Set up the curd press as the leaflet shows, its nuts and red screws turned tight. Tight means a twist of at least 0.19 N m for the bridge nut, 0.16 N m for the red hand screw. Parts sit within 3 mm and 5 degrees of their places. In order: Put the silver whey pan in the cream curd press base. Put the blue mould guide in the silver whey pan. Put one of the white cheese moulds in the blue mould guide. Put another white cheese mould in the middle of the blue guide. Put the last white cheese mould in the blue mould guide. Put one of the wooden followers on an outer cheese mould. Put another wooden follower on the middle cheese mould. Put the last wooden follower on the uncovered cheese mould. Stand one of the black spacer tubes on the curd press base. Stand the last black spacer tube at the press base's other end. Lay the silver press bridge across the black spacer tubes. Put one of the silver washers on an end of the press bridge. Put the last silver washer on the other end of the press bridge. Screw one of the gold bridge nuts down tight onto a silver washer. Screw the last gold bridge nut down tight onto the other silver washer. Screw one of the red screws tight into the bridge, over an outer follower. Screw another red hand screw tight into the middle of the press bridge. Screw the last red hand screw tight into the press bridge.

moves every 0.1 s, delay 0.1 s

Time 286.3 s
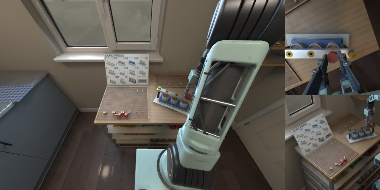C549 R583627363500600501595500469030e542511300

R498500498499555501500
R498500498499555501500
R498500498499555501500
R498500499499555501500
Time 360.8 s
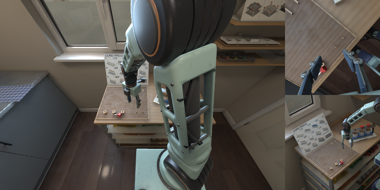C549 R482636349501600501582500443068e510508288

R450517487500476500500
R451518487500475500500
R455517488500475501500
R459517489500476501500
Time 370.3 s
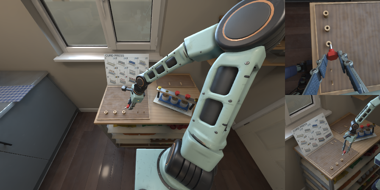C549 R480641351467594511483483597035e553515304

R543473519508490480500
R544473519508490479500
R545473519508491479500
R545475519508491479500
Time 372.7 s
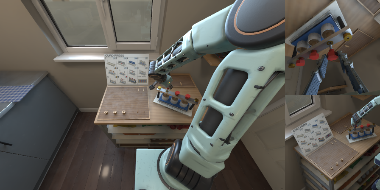C549 R547622378545578544431500572035e546507291

R500505499
R500505499
R500505500
R500506500
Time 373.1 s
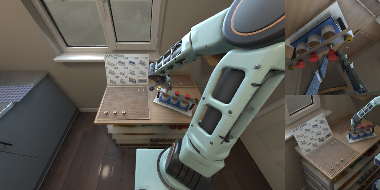C549 R547624378545578544431500572035e546508293

R500506500
R500505500
R500500500
hold
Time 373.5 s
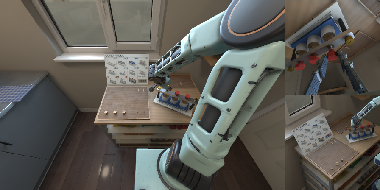C549 R547625378545577544431500572035e547509295

hold
hold
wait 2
R500500500500500500514
hold
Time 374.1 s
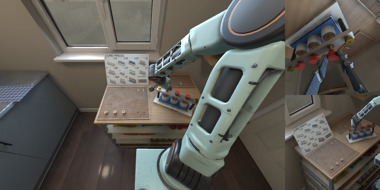C549 R547625378545578544431500572035e547508294

hold
hold
hold
hold
R501500500495500505500
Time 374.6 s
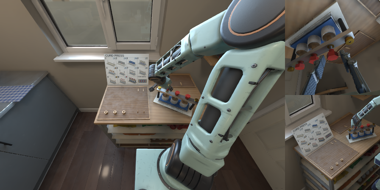C549 R547625378545578544431500572049e547508294

R502499501490500511500
R503498502488500513500
R502499502487500513500
R501500502487500513500
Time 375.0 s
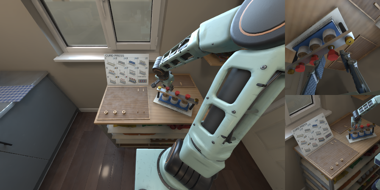C549 R547625378535587534431500572049e551508292

R502500502488500513500
R503500502488500513500
R502500502488500513500
R501501502488500513500
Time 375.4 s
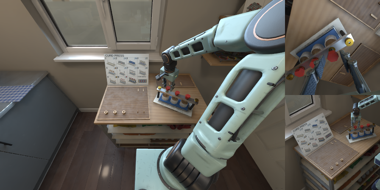C549 R548625379517597516431500572049e562513296

R502501501489502512496
R501500501493514508500
R501500500498527503500
R499500500500532500500
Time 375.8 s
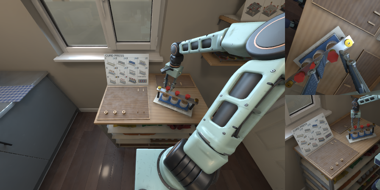C549 R549625379500600501438499578045e571520301

R500500500500531500500
R501500500500520500500
R500500500
hold
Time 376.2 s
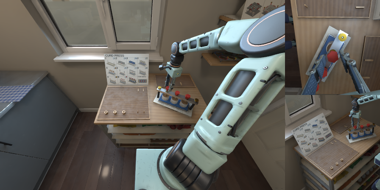C549 R549625379500600501475499597045e567518301

R500500500500500500500
R500500500500500500495
R500501500
R500503501500500500479
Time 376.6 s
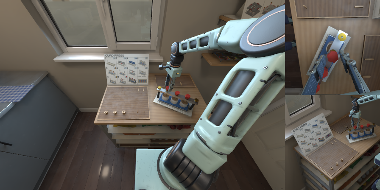C549 R549625380500600501475499597043e567518301

hold
hold
hold
hold
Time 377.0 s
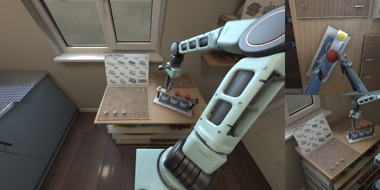C549 R549626380500600501475499597030e567519302

hold
R500501500500523500500e496498500
R500501500500545500500
R500501500500554500500
R500501499500554500500
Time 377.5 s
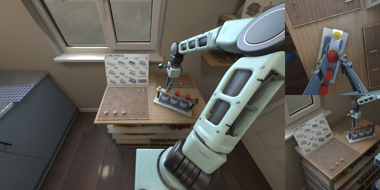C549 R549626380500600501508499600030e565518302

R500502499500555500500
R500502499500554500500
R500502499500553500500
R500502499500554500500e489497500
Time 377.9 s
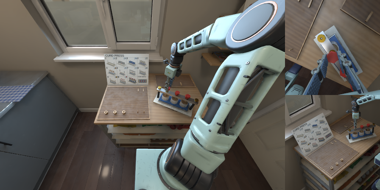C549 R549626380500600501578499563030e558515302

R500502499500555500500
R499502499500554501500
R499502499500555501500
R499502499500554500500
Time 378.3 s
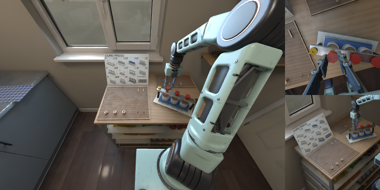C549 R549626380500600501599500486030e552514303

R499502499500554500500
R499502499500555501500
R499502499500554501500
R499502499500555500500e492499501
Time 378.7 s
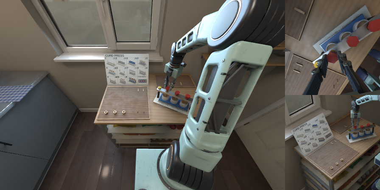C549 R549626380500600501558500418030e547513303

R499502499500554500500
R499502499501554501500
R499502500501554500500
R499502500500554500500
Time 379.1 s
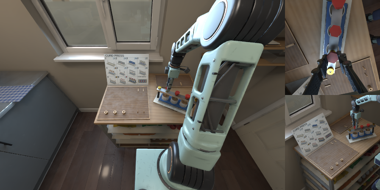C549 R549626380500600501480501402030e542512304

R499502500500555500500
R499502500501551500513
R499502500501532500500
R500501500500511500500
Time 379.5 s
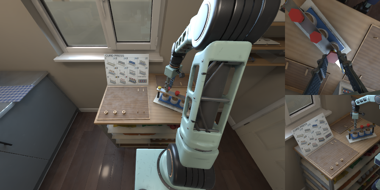C549 R549626380500600501416501446034e537512304

R500500500
R500500500500496500500
R500500500500477500500
R500500500500456500500
